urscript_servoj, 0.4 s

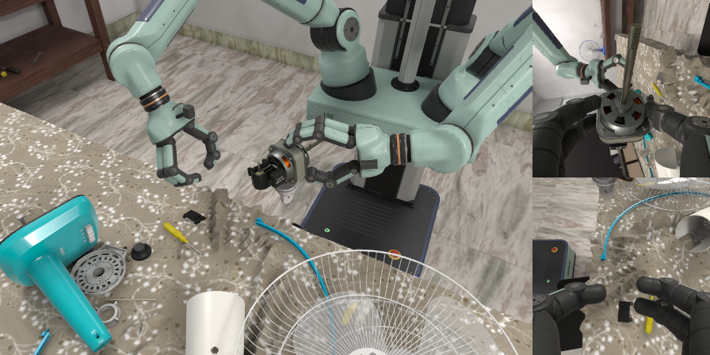R joints 21 39 6 73 -12 81 -39, 677 -310 152, 7 56 -83, 99 -10 2, 36, tips 0 -30 158, 15 28 160, -15 28 160. L joints -5 37 5 110 77 53 -161, 623 -100 242, 26 -94 -24, -6 23 -97, 61, tips 0 43 176, 15 -37 178, -15 -44 178. Torso joints 416. Camera 1224 128 777, -65 -33 -68, -45 90 -1
servoj([0.3661, 0.6772, 0.1098, 1.2788, -0.2024, 1.4074, -0.6736]) # right
rq_move(195) # right
set_thumb([0.000, -0.030, 0.158]) # right
set_index([0.015, 0.028, 0.160]) # right
set_middle([-0.015, 0.028, 0.160]) # right
servoj([-0.0791, 0.6509, 0.0941, 1.9283, 1.3373, 0.9321, -2.8186]) # left
rq_move(153) # left
set_thumb([0.000, 0.043, 0.176]) # left
set_index([0.015, -0.037, 0.178]) # left
set_middle([-0.015, -0.044, 0.178]) # left
set_torso([0.416])

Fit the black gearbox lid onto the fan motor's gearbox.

servoj([0.2184, 0.6754, -0.0110, 1.3020, -0.3630, 1.2871, -0.4874]) # right
rq_move(193) # right
set_thumb([0.000, -0.031, 0.158]) # right
set_index([0.015, 0.029, 0.160]) # right
set_middle([-0.015, 0.029, 0.160]) # right
servoj([-0.0754, 0.6484, 0.0975, 1.9327, 1.3434, 0.9379, -2.8354]) # left
rq_move(177) # left
set_thumb([0.000, 0.011, 0.167]) # left
set_index([0.015, -0.014, 0.172]) # left
set_middle([-0.015, -0.022, 0.174]) # left
